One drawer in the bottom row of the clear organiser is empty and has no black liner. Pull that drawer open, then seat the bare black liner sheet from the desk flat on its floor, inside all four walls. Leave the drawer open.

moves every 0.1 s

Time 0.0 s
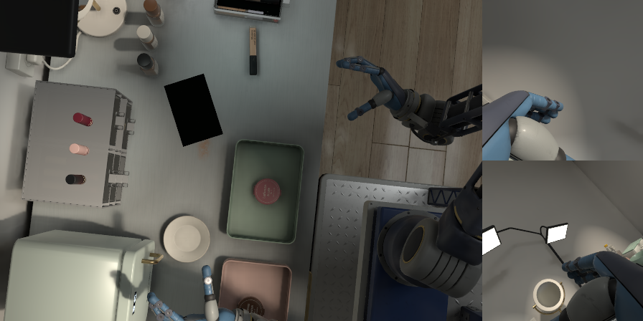C588 R551761298404484478482474595080t513490603i518589604m503590605r489590602e621700285 L474734211456485589588515546081t513510603i518411604m503411605r489410602e550675174

R501499499t500501500i500499500m500499500r500499500 L501499499
R499500499500499499500t500505501i500495501m500490500r500490500
R497501499500498498500t500511501i500492501m500489500r500489500
R492502498501495495500t500515501i500486501m500488500r500489500
R486504496501493492500t500513500i500488500m500488500r500489500
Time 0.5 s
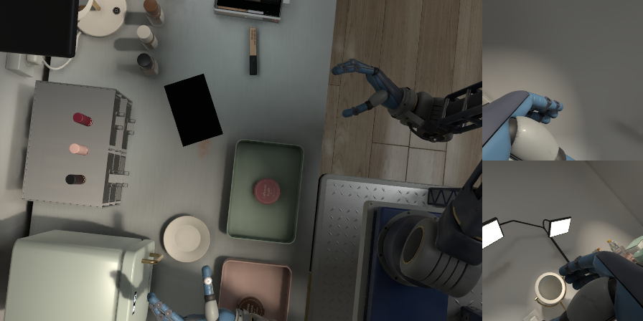C588 R548762297405489472476475594063t513502605i518577606m503578605r490578602e619699285 L474734210456485589588515546081t513510603i518411604m503411605r489410602e550675174

R481506495500490490500t500510500i500489500m500493500r500494500
R478507494501488489500t500505500i500496500m500495500r500495500
R476508494501487488500i500499500m500499500r500496500
R476508494501487487500t500506500i500498500m500498500
R475508494501487487500t500501500i500500499m500499500
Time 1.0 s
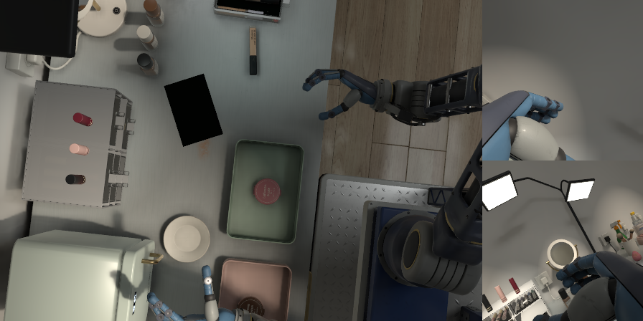C588 R535767294414510451450482585047t513511605i518570605m503571605r490570602e607693283 L474734210456485589588515546081t513510603i518411604m503411605r489410602e550675174

R475508494500487488500t500504500i500497500m500498500
R474508493500487488500t500498500i500499500
R474509493501487487500
R474509494501488486500
R474509494502489486500
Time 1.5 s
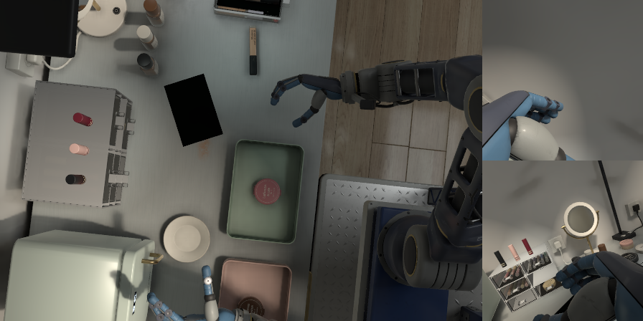C588 R521774289433530432428497569047t513510605i518569605m503570605r490570602e594689281 L474734210456485589588515546081t513510603i518411604m503411605r489410602e550675174

R473509493502489486500e479496495
R473509493502490485500
R473509493503492485500
R472509493503493484500
R472510492504494483500
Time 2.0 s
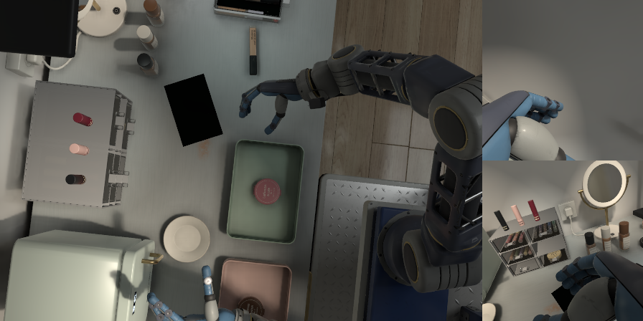C588 R506780285457549424419516556047t513510605i518569605m503570605r490570602e581687277 L474734210456485589588515546081t513510603i518411604m503411605r489410602e550675174

R473510492505496484500
R473510492506498484500
R473510493508499484500
R473511492509501485500
R473511492509504485500
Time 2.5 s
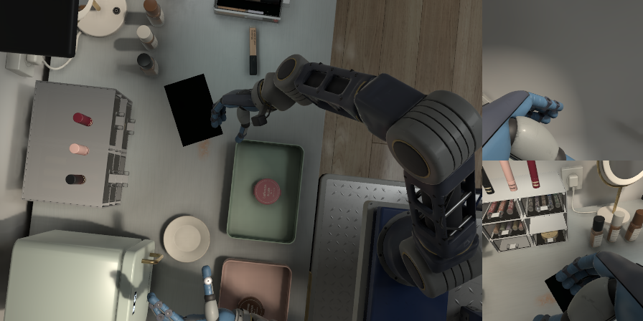C588 R491787281477569432425533558047t513510605i518569605m503570605r490570602e566685269 L474734210456485589588515546081t513510603i518411604m503411605r489410602e550675174

R473511492511506487500
R473511492512508490500
R474512492512510493500
R474513492512511496500
R478513493510510499500
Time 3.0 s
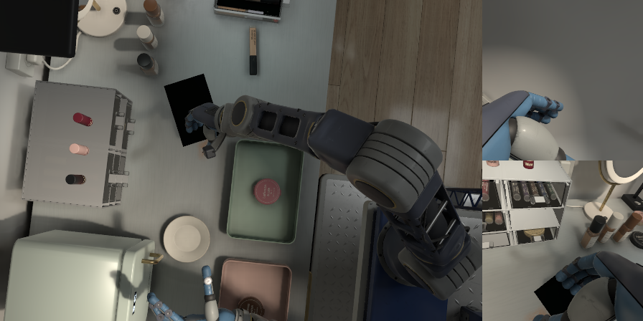C588 R476795278478585452442528576047t513510605i518569605m503570605r490570602e552686259 L474734210456485589588515546081t513510603i518411604m503411605r489410602e550675174

R483512494507509501500e506516530
R487509496506508503500e512520539
R486508497505508505500e508524536 L501499500
R481512496503509508500e502534538
R478516497502509512500
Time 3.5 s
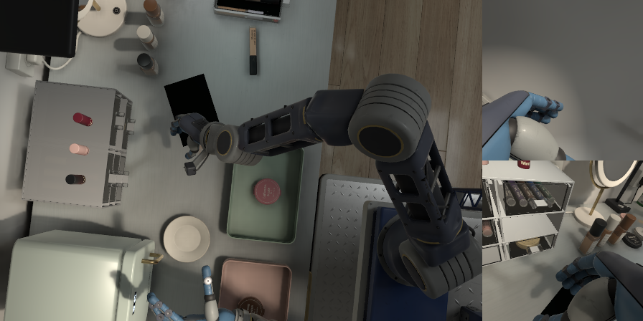C588 R467802275463586464453517587047t513510605i518569605m503570605r490570602e554698277 L474734211456485589588515546081t513510603i518411604m503411605r489410602e550675174

R479516498500508513500
R482515498498507512500 L501499499
R488511498497504509500
R494507500498502506500
R498503500499501503500
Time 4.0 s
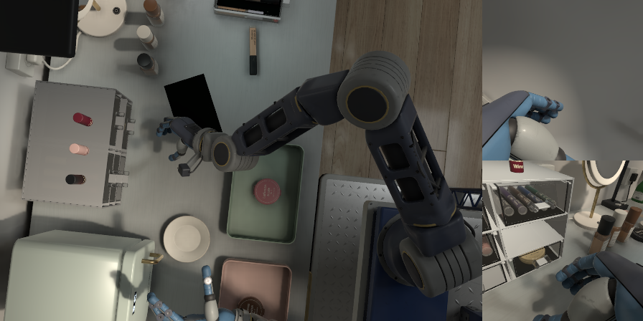C588 R459809275447577465459512590047t513510605i518569605m503570605r490570602e553717291 L474734211456485589588515546081t513510603i518411604m503411605r489410602e550675174

hold
hold
R501499500
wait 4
R502505498500500499500
R502513496501499498500
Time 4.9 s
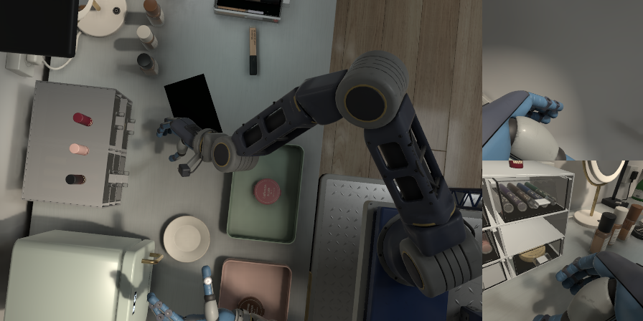C588 R459811275447578465459512590047t513510605i518569605m503570605r490570602e552718291 L474734210456485589588515546081t513510603i518411604m503411605r489410602e550675174

R502522494501498496500
R502528493500498495500
R502524495500499496500e489516501
R503516498501499497500e494512502
R508508500
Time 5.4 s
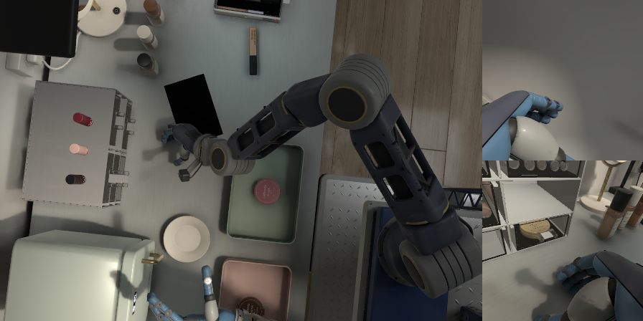C588 R460823273454582465457514589047t513510605i518569605m503570605r490569602e547725291 L474734211456485589588515546081t513510603i518411604m503411605r489410602e550675174

R514503500500500499500
R521501502
R526501504
R529501505
R530500507r498501500
